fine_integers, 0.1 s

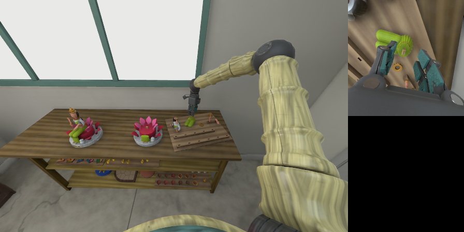R 864 -436 106, -1 0 -100, 66 -75 0, 50. Base. Head -19 38. Camera 132 -29 703, 75 -25 -61, -32 -95 0
86385,-43599,10591,29381,11046,-104,4961,0,0,0,-3288,6602

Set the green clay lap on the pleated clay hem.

86035,-43306,8587,29298,11284,-122,4962,1,1,0,-3283,6601
